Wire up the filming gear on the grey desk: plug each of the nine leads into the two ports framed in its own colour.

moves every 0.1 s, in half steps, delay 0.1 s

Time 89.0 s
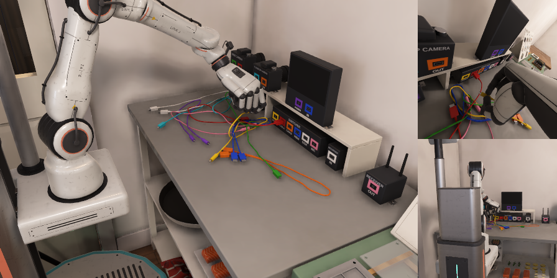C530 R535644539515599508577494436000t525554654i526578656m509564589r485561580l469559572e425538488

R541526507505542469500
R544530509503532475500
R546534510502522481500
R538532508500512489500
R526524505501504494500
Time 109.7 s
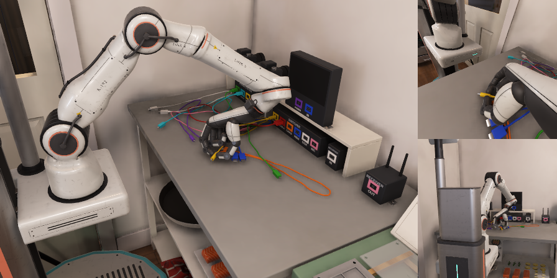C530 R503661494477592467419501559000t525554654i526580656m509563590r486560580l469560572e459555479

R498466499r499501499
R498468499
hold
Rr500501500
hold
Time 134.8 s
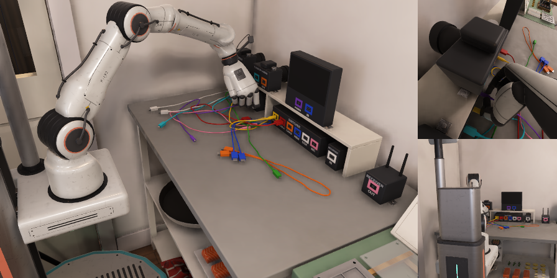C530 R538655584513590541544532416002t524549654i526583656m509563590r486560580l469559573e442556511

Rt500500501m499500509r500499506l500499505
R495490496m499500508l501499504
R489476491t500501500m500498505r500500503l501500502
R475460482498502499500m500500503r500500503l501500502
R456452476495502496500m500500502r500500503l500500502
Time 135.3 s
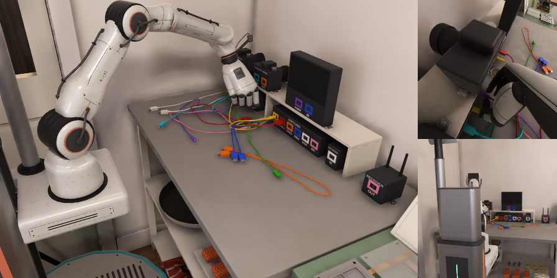C530 R537653583513590541544532416007t524546655i525588657m509562603r486557589l469556581e441555510

R436456467492502490500m500501502r500500503l500500503
R419466455485504484500
R411484444480506480500
R409500439479506478500
R414518437480506480500
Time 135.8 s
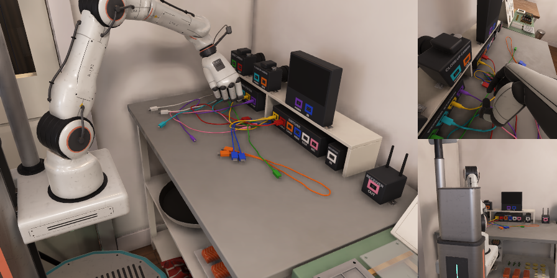C530 R520643572525592532544518412007t524546655i525587657m509562605r486557593l469556584e426543501

R421530438483504484500
R435538449487504490500
R457542465491504496500
R477536479494502499500
R492518490
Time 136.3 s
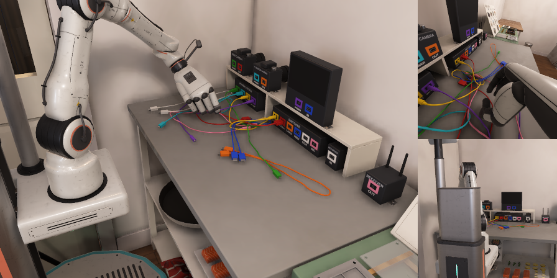C530 R502651558538590519543501410007t524546655i525587657m509562605r486557594l469556584e417539497

hold
hold
R499498497500500500500
hold
hold
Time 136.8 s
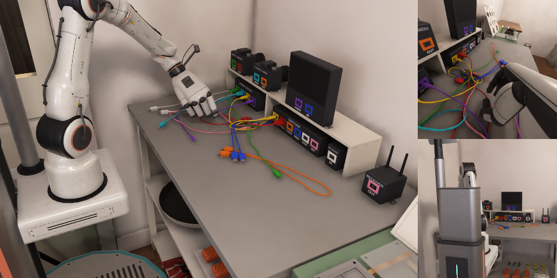C530 R501653557538591518543500409007t524546655i525587657m509562605r486557594l469556584e417539498

R503510497t500505500i501495500
R506520496
R507526494i500495500
R506524496t500503500i500495500
R503526497i500495500
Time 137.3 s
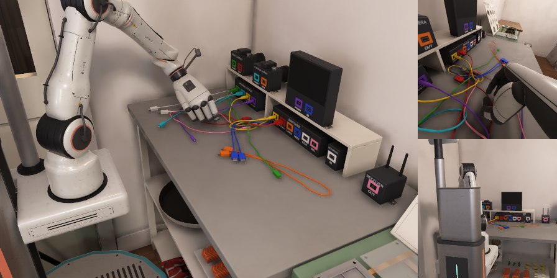C530 R502658557538591518543500409000t524551655i525583657m509562605r486557594l469556584e419540499

R501522498t500503500i501495500
R499516497t500504500i501495500
R497510497t500504500i501495500
R482506487t500504500i499500500
R466506478t500504500i499501500
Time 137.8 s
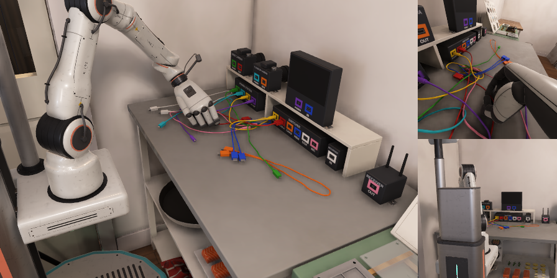C530 R502662556539590518542500409000t524556655i527576657m509562605r486557594l469556584e420542502

R457506469t500504500
R456504467t500505499
R454504466t500505499
R456506467
R455506469t500502498i500499500m500500499l501500500
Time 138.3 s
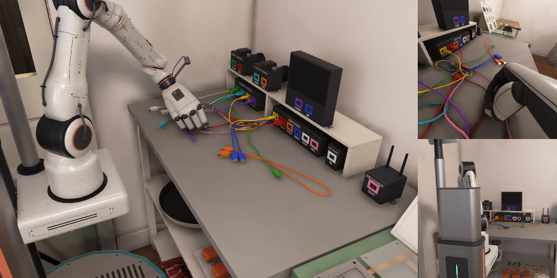C530 R491662549539590518543500410000t524560655i526577656m509562605r486557594l469556584e415538496

R455506469t501504497i501495499m500500496r500500497l501500497
R453506468t501508495i501492497m500499495r500500496
R453504468m500500495r500500496l501501496
R454504470m500500495r500500496l501501496
R454506470m500500496r500500496
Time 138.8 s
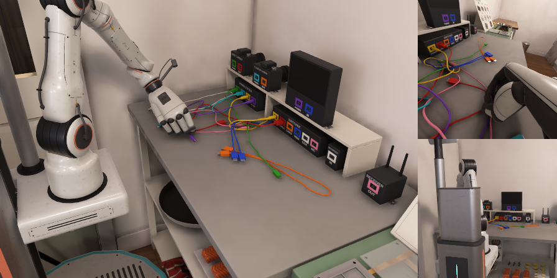C530 R480662542539590518543500410000t524560654i527575655m509562600r486557590l470557581e410535489

R454506470m500500496r500501496l500501497
R454506470t502509496m500500496r500501496l500501497
R454506470m500500496r500501496l500501497
R459506470m500500496r500501496l500501497
R472506479m500501496r500501496l500501497
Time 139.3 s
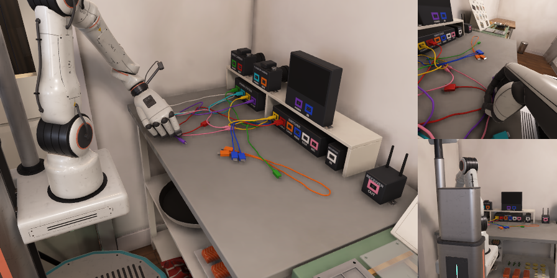C530 R468662536539590518543500410000t524560654i527575655m509562593r486558583l470558575e405533482

Rr499501497
Rm500502498r499502498l500501498
hold
Rm500501499r500502499
R500504496t501508496i501495498
R503500499t501502498i500500499m500498504r500499502l501499502
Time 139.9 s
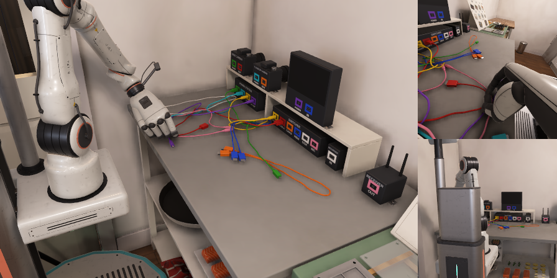C530 R466662534539590518543500410000t524560654i527575655m510564589r486560580l469560572e404533480

R506496501t500493500i499507501m500495508r500497509l501498506
R506486501t500488501i498511502m499499510r500498508l501496511
R503470499t500488501i498510502m499500507r500499506l501497509
R501446498t500493500m500500505r500500503
R501436498i500502500m500500503r500500503l500500502
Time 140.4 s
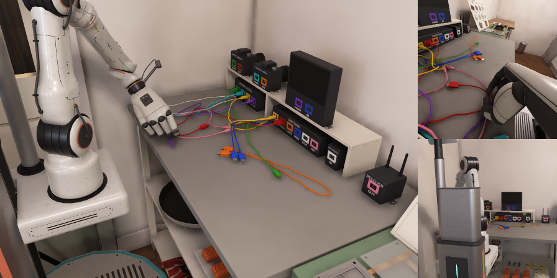C530 R467659535538591518543500410002t524549655i525585657m509562599r486558588l469556582e404533478

R501458498m500500503r500500503l500500502
Rm500500503r500500503
Rm500500503r500500503l501500501
Rm500501503r500499502
hold
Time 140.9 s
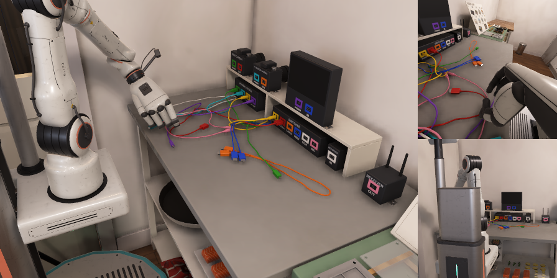C530 R467650535538591518543500410006t524547654i525587657m509561604r486558592l469556585e402532472

hold
hold
R503500499
hold
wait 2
R509474491497496503500t500499501i500501500
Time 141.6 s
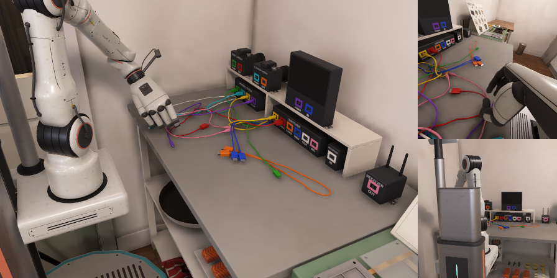C530 R467651535539590518543500410006t524547654i525587657m509562606r486557594l470556585e402532472

R521452483492490503500
R536452470485482504500t500499500
R548464462480474506500
R557472456477472507500
R559480452477472507500
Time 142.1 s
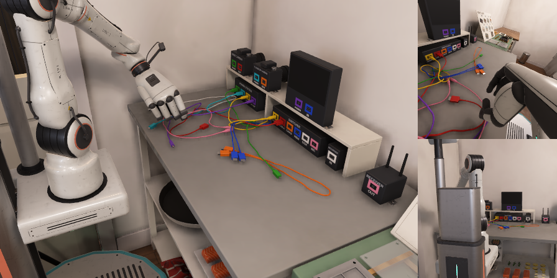C530 R474642529532594513554493416008t524546655i525588657m509562606r486557594l470556585e399532463

R561486448477472507500
R563490447477472507500
R562492449478472505500
R564496446476472505500
R564498446476472505500
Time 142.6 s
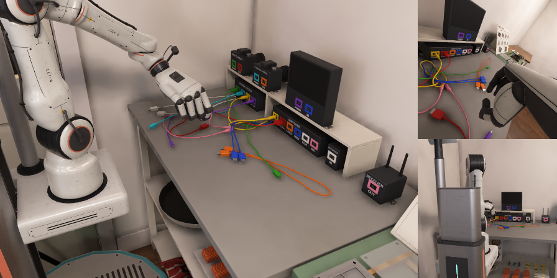C530 R490638515521598501576484437008t524546655i525588657m509562606r486557594l470556585e395532458

R566498446476472505500
R566500446478474505500
R566502446478474505500
R565502444476472505500
R565504444476470505500
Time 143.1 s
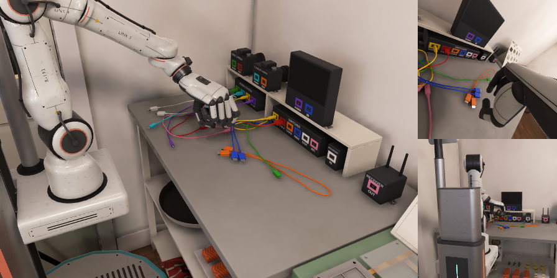C530 R508638500515598485591481463008t524546655i525588657m509562606r486557594l470556585e394532461

R565504444478472505500
R565506444478472505500
R565508444476472505500
R565508444476472505500
R565510444478472505500
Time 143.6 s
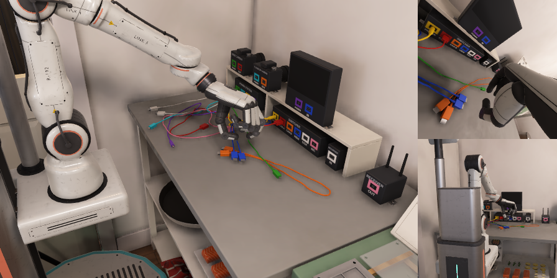C530 R525640484513594468598484493008t524546655i525588657m509562606r486557594l470556585e401532466

R564512446478470505500
R561516448478472505500
R560522450478472505500
R556530453477470507500
R550536461480472506500
